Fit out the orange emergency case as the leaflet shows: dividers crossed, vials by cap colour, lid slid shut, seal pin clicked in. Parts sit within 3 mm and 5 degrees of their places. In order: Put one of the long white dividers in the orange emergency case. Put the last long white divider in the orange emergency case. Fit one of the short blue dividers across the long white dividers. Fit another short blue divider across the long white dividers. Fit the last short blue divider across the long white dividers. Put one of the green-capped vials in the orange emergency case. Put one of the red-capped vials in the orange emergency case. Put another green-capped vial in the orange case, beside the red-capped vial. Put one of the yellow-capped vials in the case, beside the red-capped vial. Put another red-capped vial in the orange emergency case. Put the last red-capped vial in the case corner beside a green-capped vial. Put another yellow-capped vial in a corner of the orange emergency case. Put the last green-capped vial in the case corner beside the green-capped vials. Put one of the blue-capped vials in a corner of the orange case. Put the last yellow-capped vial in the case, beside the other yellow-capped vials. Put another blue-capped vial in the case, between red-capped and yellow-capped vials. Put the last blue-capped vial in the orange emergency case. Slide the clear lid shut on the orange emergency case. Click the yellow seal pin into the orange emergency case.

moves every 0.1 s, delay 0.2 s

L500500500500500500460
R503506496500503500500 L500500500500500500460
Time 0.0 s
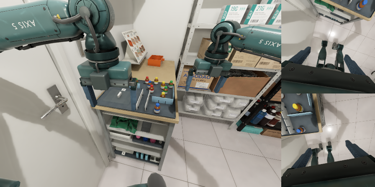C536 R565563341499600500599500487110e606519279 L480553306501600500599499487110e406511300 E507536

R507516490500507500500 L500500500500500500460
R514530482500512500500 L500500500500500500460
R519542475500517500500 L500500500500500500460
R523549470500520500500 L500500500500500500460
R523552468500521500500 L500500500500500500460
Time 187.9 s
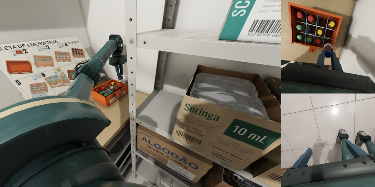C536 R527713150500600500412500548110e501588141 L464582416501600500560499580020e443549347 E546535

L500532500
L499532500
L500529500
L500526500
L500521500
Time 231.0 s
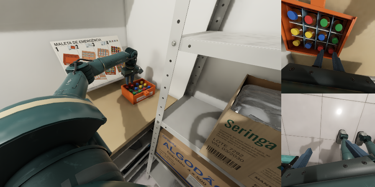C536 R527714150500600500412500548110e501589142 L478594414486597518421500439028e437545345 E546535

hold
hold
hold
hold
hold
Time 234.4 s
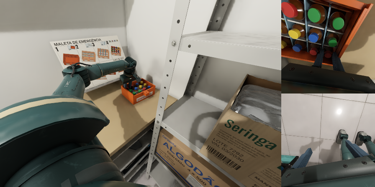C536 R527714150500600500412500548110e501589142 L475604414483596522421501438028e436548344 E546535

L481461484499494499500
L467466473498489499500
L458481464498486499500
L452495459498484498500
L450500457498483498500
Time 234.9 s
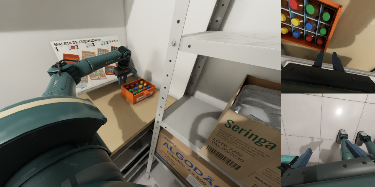C536 R527714150500600500412500548110e501589142 L463589403482597519430501428028e423544338 E546535

L451501456497483498500
L451501456497483497500e460496459
L451501456498483497500e463500456
L451501456498483497500
L451501457498484498500
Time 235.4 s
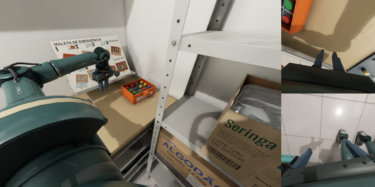C536 R527713150500600500412500548110e501588141 L437588381482598511455502411028e400541317 E546535

L450501458498484498500
L450500459499483497500e480501448
L450500460499483497500e484503447
L449501462499483497500e489502450
L447500464499483497500e493501453
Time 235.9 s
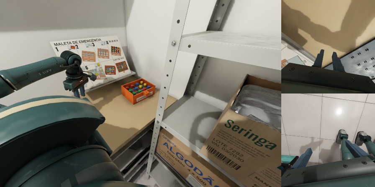C536 R527714150500600500412500548110e501589142 L411589360485599504483502401028e388541290 E546535

L446500466499484497500e496503456
L445500468499484497500e499502462
L444500471500483498500e500503468
L444500472500483498500
L445500474501484498500e502508480
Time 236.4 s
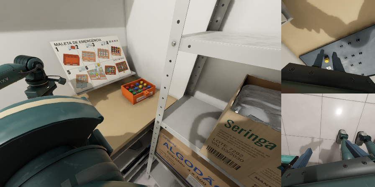C536 R527714150500600500412500548110e501589142 L383589342490600500514501401028e385542268 E546535

L448499476501486498500e502528491
L450500477501486498500e503538498
L449501476500485498500e502523502
L445500475500484498500e501503502
L443499474501484499500e498493507
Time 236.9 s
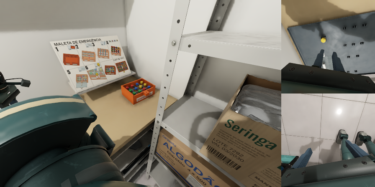C536 R527713150500600500412500548110e501588141 L352589328496600499543500410028e387553263 E546535

L443500475502484499500
L445502476501484499500
L450505479501486499500
L465511485501490500500
L480516492501494501500
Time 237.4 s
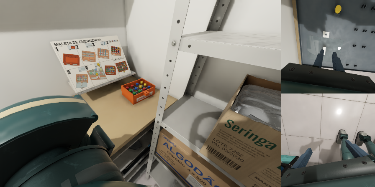C536 R527714150500600500412500548110e501589142 L325591315501600501566500425028e385547271 E546535

L491511497
L496504500
hold
hold
hold
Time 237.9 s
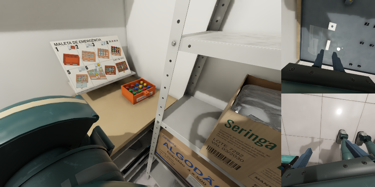C536 R527714150500600500412500548110e501589142 L321595314500600502568501427028e386547275 E546535

hold
hold
L500500501
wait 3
L500511500
L500523500
L499532500
L499534500
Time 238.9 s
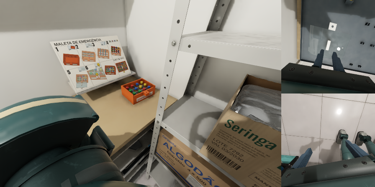C536 R527714150500600500412500548110e501589142 L321598314500600501568501427028e386550275 E546535

L500532501
L500527501
L500522500
L500518500
L500511500
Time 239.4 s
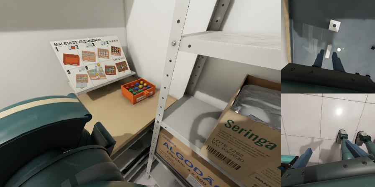C536 R527714150500600500412500548110e501589142 L321614314500600501569501427028e387557277 E546535

hold
hold
L500500500
L500500500500500500472
hold
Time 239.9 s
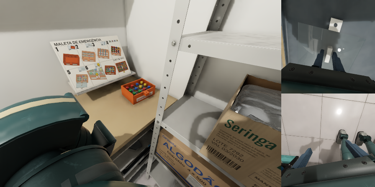C536 R527714150500600500412500548110e501589142 L321618314500600501568501427028e387558278 E546535

hold
hold
L500498500
L500486500
L500470501
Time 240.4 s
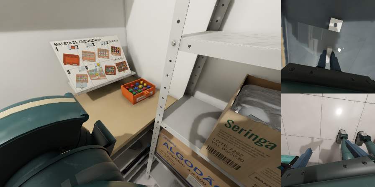C536 R527714150500600500412500548110e501589142 L321617314500600501568501427013e387558278 E546535

L502452502e496481495
L507443505
L521451517499501500500
L536466530499503500500
L547483539500505499500
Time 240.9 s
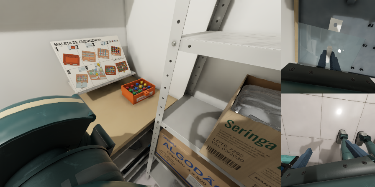C536 R527714150500600500412500548110e501589142 L327593319499600501568501426013e386549274 E546535

L553494539500505499500e501513498
L558500536500507499500
L560501532500509499500e501505496
L563501526500512499500e499491494
L565501521500513499500e499490495
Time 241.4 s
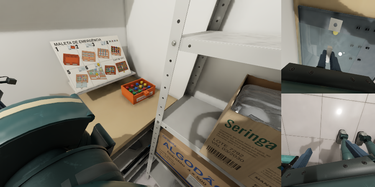C536 R527714150500600500412500548110e501589141 L352590336499600500559501419013e386553271 E546535

L567501515500515499500e499488495
L568501510500517498500e499488497
L569501505500519498500e500496500
L569501503500520499500
L569500504500520499500
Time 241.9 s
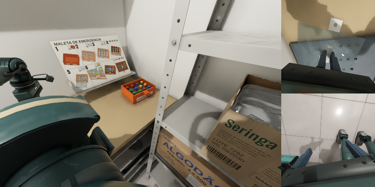C536 R527713150500600500412500548110e501588142 L387590343500600500534500406013e386548269 E546535

L568501505500520499500e500503521
L568500507500519499500e500491528
L568500510500519499500e501484536
L568500513500519499500e505489546
L567500517500518499500e510498554
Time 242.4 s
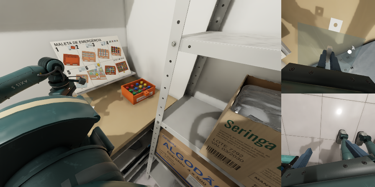C536 R527714150500600500412500548110e501589142 L422591345499600500500500400013e386544280 E546535

L565500521500518499500e516499560
L564500523500517499500e523498562
L563500524500516499500e529499562
L563500526501516499500
L562500527501516499500
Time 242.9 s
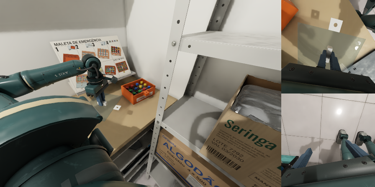C536 R527714150500600500412500548110e501589142 L456591356500600499469500405013e396543311 E546535

L562499527501516500500
L562499526500517500500
L562499526500517499500
Re500500500 L562500527501516499500e556498535
L562500527501516499500e559496530
